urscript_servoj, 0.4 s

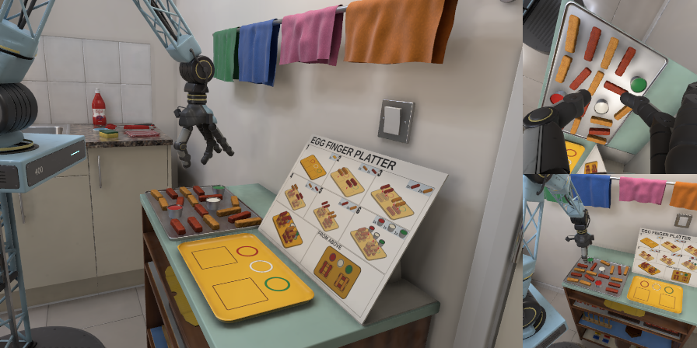R joints 4 21 29 125 -16 38 -10, 539 188 1000, 1 1 -100, 68 73 1, 47, tips 0 -43 176, 30 120 161, 0 27 178, -30 120 161. Torso joints 518. Camera 673 -961 1277, 6 96 -27, 100 -5 5
servoj([0.0630, 0.3589, 0.5041, 2.1738, -0.2803, 0.6551, -0.1810])
rq_move(177)
set_thumb([0.000, -0.043, 0.176])
set_index([0.030, 0.120, 0.161])
set_middle([0.000, 0.027, 0.178])
set_ring([-0.030, 0.120, 0.161])
set_torso([0.518])

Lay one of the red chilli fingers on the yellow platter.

servoj([-0.1143, 0.4756, 0.3879, 2.1491, -0.3361, 0.5518, 0.2131])
rq_move(214)
set_thumb([0.000, -0.026, 0.175])
set_index([0.030, 0.124, 0.157])
set_middle([0.000, 0.018, 0.176])
set_ring([-0.030, 0.125, 0.157])
